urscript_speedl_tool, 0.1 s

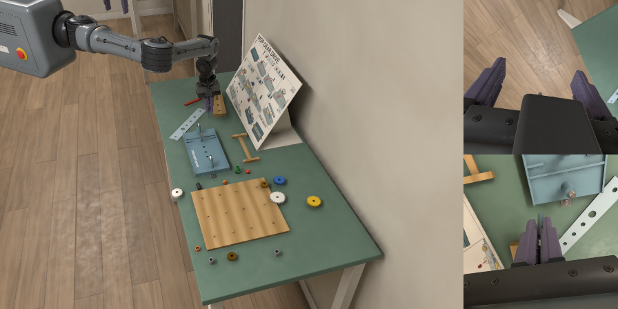R -97 936 1396, 1 100 0, -96 1 -27, 9. L -557 695 1894, 0 100 0, 90 0 -43, 94. Base. Camera 1067, 0 65 76, 100 0 0

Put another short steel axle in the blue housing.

speedl(in_tool([0.206, 0.101, -0.016, 0.00, 0.00, 0.00]), a=5) # right
rq_move(255) # right
speedl(in_tool([0.000, 0.000, 0.000, 0.00, 0.00, 0.00]), a=5) # left
rq_move(0) # left
set_base([0.000, 0.000, 0.00])
